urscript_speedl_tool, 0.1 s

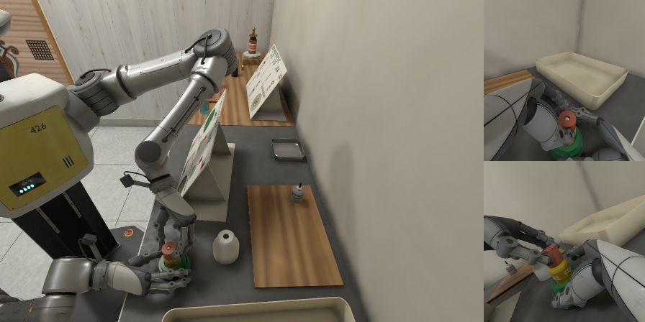R -167 635 305, 65 39 66, 75 -14 -65, 94, tips 13 18 138, 26 126 129, 7 130 132, -15 105 132. L -157 571 300, -20 83 -53, -94 0 35, 27, tips 15 -28 134, 26 -72 136, 7 -72 135, -11 -46 60. Camera 668, 3 67 75, 100 -4 0

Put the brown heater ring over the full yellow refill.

speedl(in_tool([0.000, 0.000, 0.000, 0.00, 0.00, 0.00]), a=5) # right
rq_move(61) # right
set_thumb([0.000, 0.000, 0.000]) # right
set_index([0.000, 0.000, 0.000]) # right
set_middle([0.000, 0.000, 0.000]) # right
set_ring([0.000, 0.000, 0.000]) # right
speedl(in_tool([0.000, 0.000, 0.000, 0.00, 0.00, 0.00]), a=5) # left
rq_move(224) # left
set_thumb([0.000, 0.000, 0.000]) # left
set_index([0.000, 0.000, 0.000]) # left
set_middle([0.000, 0.000, 0.000]) # left
set_ring([0.000, 0.000, 0.000]) # left
